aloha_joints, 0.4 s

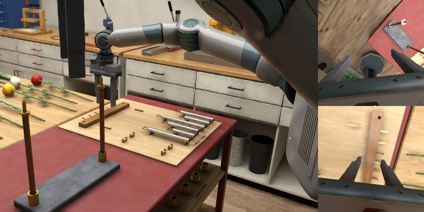R joints 105 43 -123 49 -67 81 116, 735 -537 71, 0 0 -100, 91 -42 0, 62. L joints 133 27 -106 72 -56 106 -111, 620 204 418, 0 0 -100, 42 -91 0, 128. Torso joints 670. Base. Camera 431 755 550, 6 -94 -35, -100 -8 5
[2.318, 0.478, -1.849, 1.253, -0.970, 1.851, -1.938, 1.00, 1.833, 0.748, -2.147, 0.851, -1.163, 1.410, 2.022, 0.49, 0.670, 0.000, 0.000, 0.000]

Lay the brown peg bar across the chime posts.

[2.318, 0.477, -1.849, 1.252, -0.970, 1.851, -1.938, 1.00, 1.817, 0.749, -2.147, 0.854, -1.164, 1.393, 2.033, 0.49, 0.670, 0.000, 0.000, 0.001]
